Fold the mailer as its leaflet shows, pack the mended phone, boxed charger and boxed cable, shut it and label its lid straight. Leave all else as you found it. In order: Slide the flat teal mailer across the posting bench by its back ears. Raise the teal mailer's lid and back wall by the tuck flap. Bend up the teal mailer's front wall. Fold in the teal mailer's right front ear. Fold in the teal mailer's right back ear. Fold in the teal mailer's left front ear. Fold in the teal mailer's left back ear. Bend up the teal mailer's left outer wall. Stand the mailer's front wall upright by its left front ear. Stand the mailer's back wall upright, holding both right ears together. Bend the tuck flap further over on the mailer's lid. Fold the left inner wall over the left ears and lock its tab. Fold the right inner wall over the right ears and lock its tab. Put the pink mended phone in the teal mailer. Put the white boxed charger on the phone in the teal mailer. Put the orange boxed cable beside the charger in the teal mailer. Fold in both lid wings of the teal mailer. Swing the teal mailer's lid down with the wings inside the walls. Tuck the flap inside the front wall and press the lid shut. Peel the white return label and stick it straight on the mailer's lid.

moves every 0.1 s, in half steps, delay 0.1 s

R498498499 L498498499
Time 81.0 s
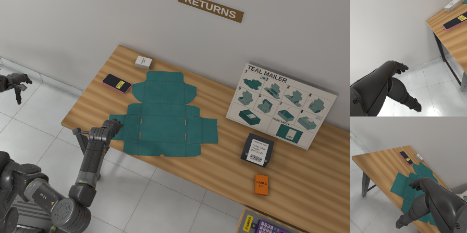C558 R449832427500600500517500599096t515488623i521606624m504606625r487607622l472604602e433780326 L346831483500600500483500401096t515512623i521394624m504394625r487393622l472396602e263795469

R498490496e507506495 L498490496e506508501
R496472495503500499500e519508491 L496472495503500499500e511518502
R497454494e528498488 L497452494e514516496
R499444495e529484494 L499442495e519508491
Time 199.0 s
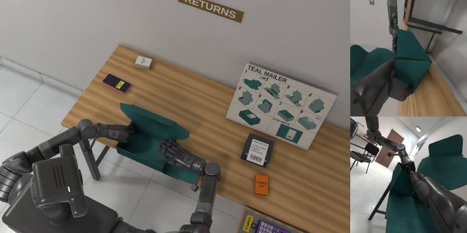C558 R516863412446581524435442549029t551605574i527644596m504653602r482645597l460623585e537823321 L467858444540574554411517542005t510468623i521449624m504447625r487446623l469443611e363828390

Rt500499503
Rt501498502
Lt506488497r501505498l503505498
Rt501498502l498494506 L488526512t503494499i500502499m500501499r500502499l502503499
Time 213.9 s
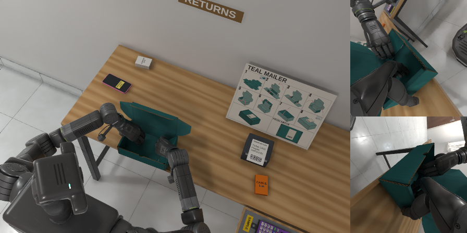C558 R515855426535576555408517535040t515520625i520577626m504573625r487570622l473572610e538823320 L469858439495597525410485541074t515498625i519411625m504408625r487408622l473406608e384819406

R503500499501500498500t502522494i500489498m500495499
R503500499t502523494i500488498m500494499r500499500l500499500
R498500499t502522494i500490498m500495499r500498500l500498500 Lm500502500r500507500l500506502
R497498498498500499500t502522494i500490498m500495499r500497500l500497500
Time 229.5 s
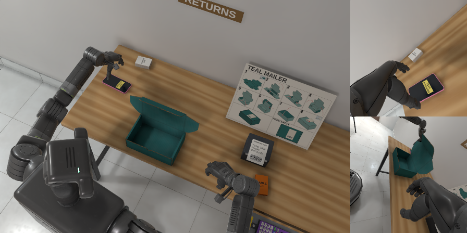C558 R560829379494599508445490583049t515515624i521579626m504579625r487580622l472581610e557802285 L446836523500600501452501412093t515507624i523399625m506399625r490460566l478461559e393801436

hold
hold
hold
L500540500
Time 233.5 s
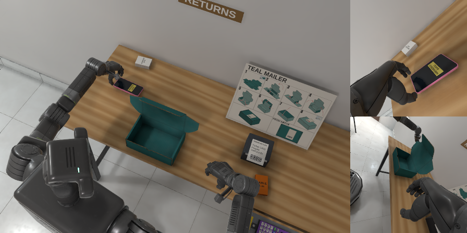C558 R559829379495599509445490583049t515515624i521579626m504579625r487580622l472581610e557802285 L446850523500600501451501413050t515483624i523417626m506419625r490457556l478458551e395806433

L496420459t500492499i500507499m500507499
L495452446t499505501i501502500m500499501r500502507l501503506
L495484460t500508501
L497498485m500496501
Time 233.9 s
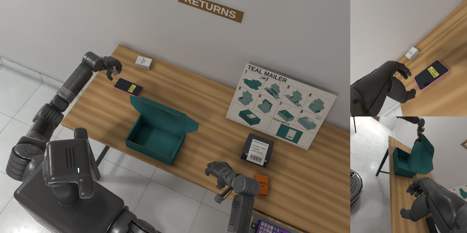C558 R559829378494599509445490583049t515515624i521579626m504579625r487580622l472581610e557802285 L445836515500600501451501413042t515480624i523422625m506423625r490458559l478460554e389806433

Lt500504500l500500502
Lr500500502l500500502
L503500499t500503500i500497500m500497500r500500502
L510504499500498500500t500508500i500492500m500491500r500500502l500500502
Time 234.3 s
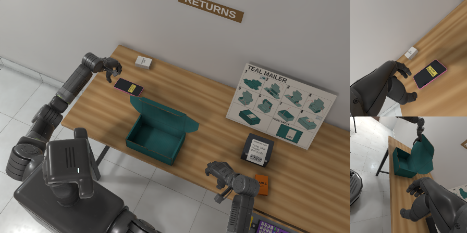C558 R559829379495599509445490583049t515515624i521579626m504579625r487580622l472581610e557802285 L445837514500600500451500413050t515486625i524421626m506421625r490459564l478461558e388807433

L520508502t500514500i500487500m500486500r500500502
L524512502503496499500t500517500i500484500m500484500
L526512503t500515499i500489500m500486499r500501501
L524514502500496500500i500492500m500492500
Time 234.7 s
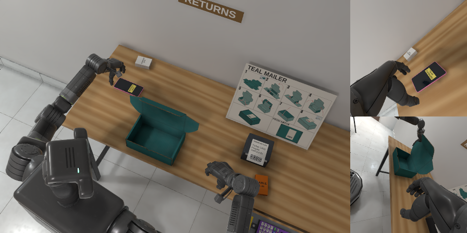C558 R559829379495599509445490583049t515515624i521579626m504579625r487580622l472581610e557802285 L450839515500600501453501412082t515501625i524405626m506405626r490459566l478461559e391807433

L526512503500496500500
L527512502t500501500m500499500
L524512502501496498500
L524510502501496498500
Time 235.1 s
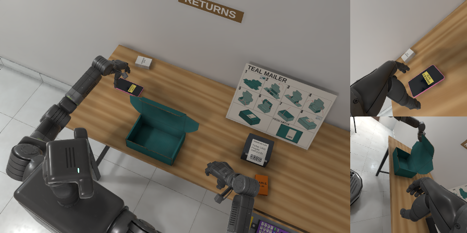C558 R559829379495599509445490583049t515515624i521579626m504579625r487580622l472581610e557802285 L455842516500600501455501411093t515507624i524399626m506399625r490460566l478461559e396807433

L524512502
L522516501500498500500
L518524501500496500500
L512530503
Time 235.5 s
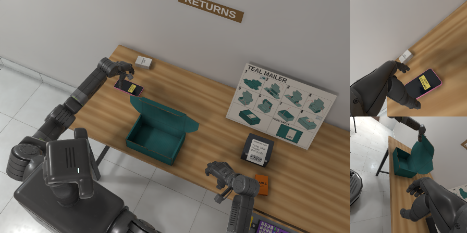C558 R559829379495599509445490583049t515515624i521579626m504579625r487580622l472581610e557802285 L460845516501600501457501410093t515507624i524400626m506399625r490460566l478461559e401806433

L507540500
L500546500
L498550499
L498552499
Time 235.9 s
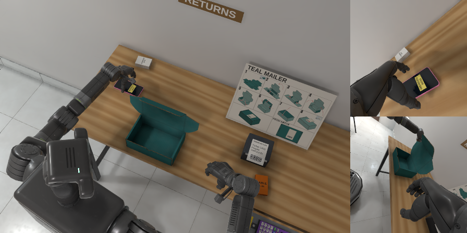C558 R559829378494599509445490583049t515515624i521579626m504579625r487580622l472581610e557802285 L462854517500600501458501409093t515507624i524400626m506399625r490460566l478461559e404808432

L498546499
L498528499
hold
hold
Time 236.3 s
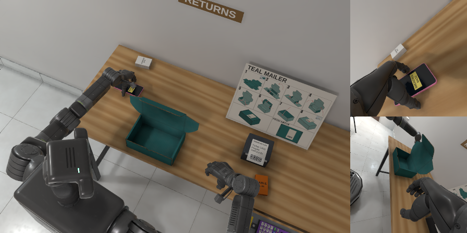C558 R559829378495599509445490583049t515515624i521579626m504579625r487580622l472581610e557802285 L462861517501600501457501410093t515507624i524400626m506400625r490460566l478461559e405809430

L497502498500500500500
hold
hold
L498500499t500498501m500502501
L498498499t500492500i500506499m500507500
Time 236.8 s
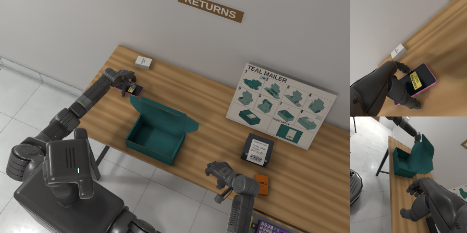C558 R559829378494599509445490583049t515515624i521579626m504579625r487580622l472581610e557802285 L462861517501600502457502410093t515507624i524400626m506399625r490460566l478461559e405809430

Lt500488500i500511499m500512500
Li500510500m500512500
Lt500489500i500511500m500512500
Lt500487500i500511500m500499500
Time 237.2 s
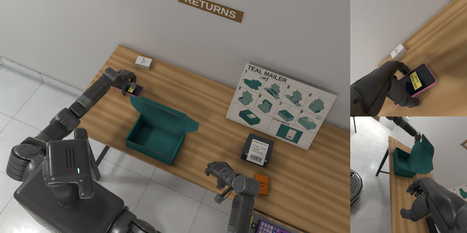C558 R559829378494599509445490583049t515515624i521579626m504579625r487580622l472581610e557802285 L462861517500600501457501410075t515499624i524409625m506410625r490460566l478461559e405809430

Lt500496501i500501500m501500500
Lt501492501i499500500m500501500r500500498l501500499
Lt501487500i499502500m500505499r500500497l501500497
Lt501488500i499504500
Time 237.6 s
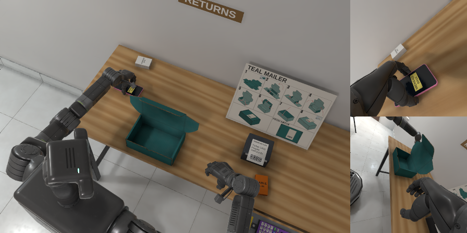C558 R559829378494599509445490583049t515515624i521579626m504579625r487580622l472581610e557802285 L462861517500600501457501410069t515497625i524413625m507412625r490460566l478461559e406809431

Lt501487500i500506500m500505500r500500497
Li500507500m500506500r500500497l501499498
Ll501499498
Lr500500497l500499498
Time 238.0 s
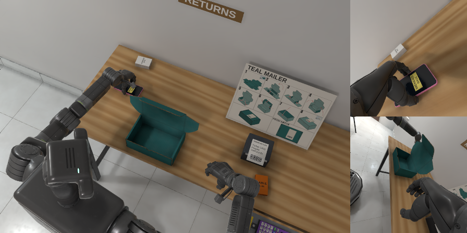C558 R559829378494599509445490583049t515515624i521579626m504579625r487580622l472581610e557802285 L462861517500600501457501410067t515495625i524414625m506414625r490460561l479460555e406809431

hold
Lt500487500r500499497l500500498
hold
L498500499r500499498l500499498
L498498499
L497492501r499499499
L497482501
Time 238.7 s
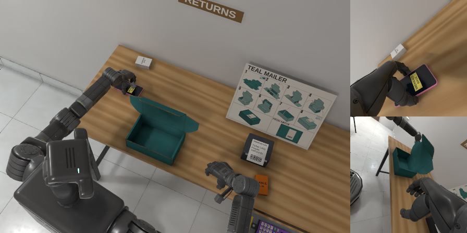C558 R559829378494599509445490583049t515515624i521579626m504579625r487580622l472581610e557802285 L462861516500600501457501410067t514495625i524414625m506414625r490459557l478459552e406809431

L497454501
L498418499t501487500r500499499l500500499
L495398493500500500500
L491396483497500501500
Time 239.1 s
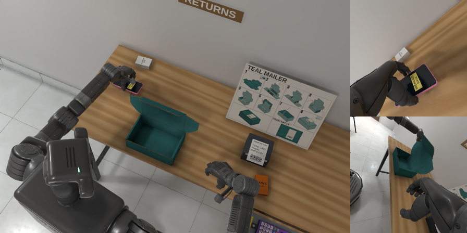C558 R559829379494599509445490583049t515515624i521579626m504579625r487580622l472581610e557802285 L462850517501600501458502409067t514495625i524414625m506413625r490458556l478459551e404808431

L482416464
L466444439
L453472414
L446488402e414542464
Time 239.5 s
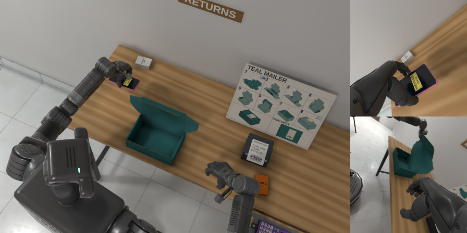C558 R560829379494599509445490583049t515515624i521579626m504579625r487580622l472581610e557802285 L457836508500600501458501409067t514495625i524414625m506413625r490458556l478459551e397809432

L449496394e415538460
L456500389
L467502386
L480500384
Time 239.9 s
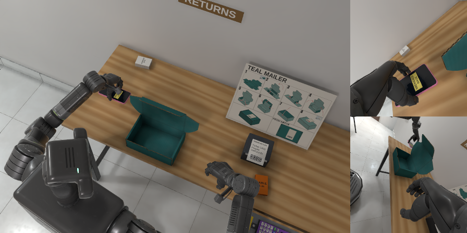C558 R559829379494599509445490583049t515515624i521579626m504579625r487580622l472581610e557802285 L448835487500600501458501409067t514495625i524414625m506413625r490458556l478459551e380817423

L494500383
L508500384
L525500390
L541500399
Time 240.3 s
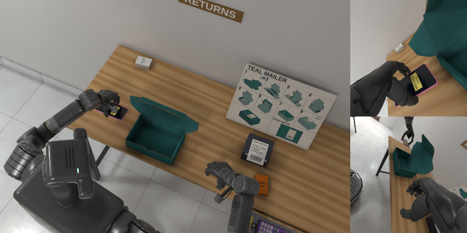C558 R559829378495599509445490583049t515515624i521579626m504579625r487580622l472581610e557802285 L448835463500600501458501409067t514495625i524414625m506413625r490458556l478459551e372823415

L559500411
L574500425
L590498437
L602498448499498502500
